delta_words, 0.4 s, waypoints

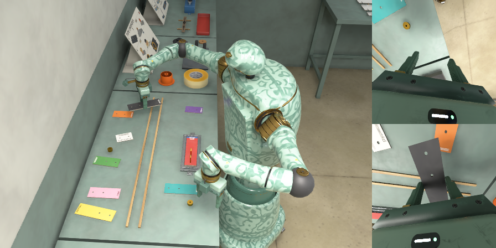R -211 1157 1575, -1 100 2, -33 -2 94, 54. L 96 1089 888, 0 100 0, 79 0 -62, 73. Base. Camera 1251, 1 64 77, 100 -1 0

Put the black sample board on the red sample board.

R right 83 near 116 ccw 28 tipright 1 close 10 L right 0 B500500500
